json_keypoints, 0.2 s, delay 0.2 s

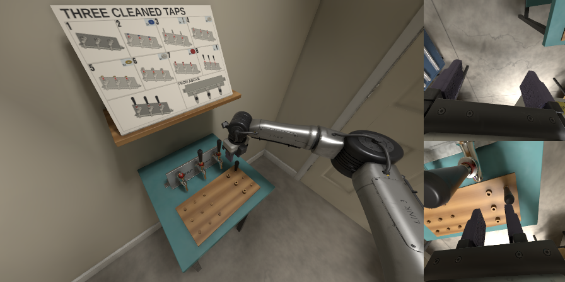R 590 -244 951, 6 2 -100, 27 -96 0, 34. L 356 353 1175, 0 0 -100, 0 -100 0, 94. Base. Head -19 44. Camera 238 -27 1425, 68 -23 -69, -32 -95 0
{"right": {"points": [582.1, -246.9, 1070.7, 582.6, -218.7, 951.1, 596.9, -270.3, 950.9]}, "left": {"points": [356.3, 353.1, 1294.9, 356.4, 296.0, 1174.9, 356.3, 410.0, 1174.8]}, "base": [0.0, 0.0, 0.000], "head": [-0.329, 0.767]}

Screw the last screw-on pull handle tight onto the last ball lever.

{"right": {"points": [583.9, -277.0, 1035.6, 583.9, -249.3, 915.8, 600.4, -300.3, 916.0]}, "left": {"points": [356.4, 353.1, 1294.9, 356.5, 296.1, 1174.9, 356.4, 410.1, 1175.0]}, "base": [0.0, 0.1, 0.000]}
